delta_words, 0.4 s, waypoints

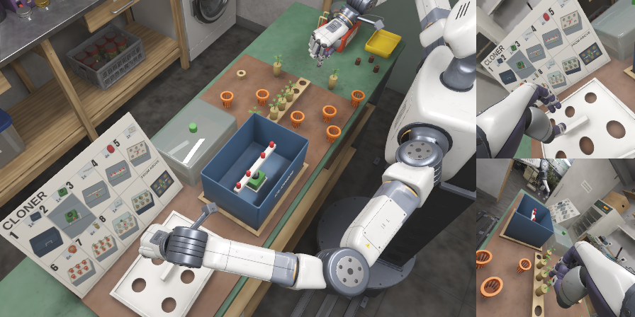R 263 804 940, -21 97 -15, -79 -26 -55, 0, tips 21 44 80, 18 48 125, 6 44 75, -10 40 66, -23 38 59. L -183 873 332, 0 100 1, 85 1 -53, 28, tips 15 -25 124, 24 -68 125, 6 -68 125, -10 -40 67, -22 -39 60. Base. Camera 1022, 0 82 57, 100 1 0

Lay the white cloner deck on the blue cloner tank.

R right 0t501500500i500501500m500500501r500500500l500500500 L left 4 down 103 near 6 tipnear 1 ccw 1t500500500i500500500m501500500r500500500l500500500 B500500500
